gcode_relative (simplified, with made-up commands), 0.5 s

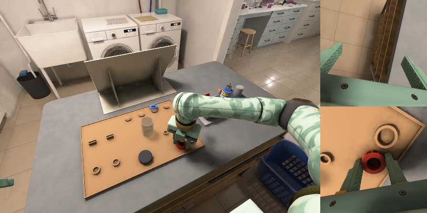R 405 -243 22, -1 0 -100, -78 -62 1, 41. L 476 363 80, 42 0 -91, 0 -100 0, 110. Base. Head -25 44. Camera 161 -35 526, 65 -30 -70, -42 -91 0

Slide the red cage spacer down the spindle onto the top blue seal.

T1 G91 G1 X2.9 Y-8.3 Z44.5 A0.0 B0.0 C1.0 S33.2
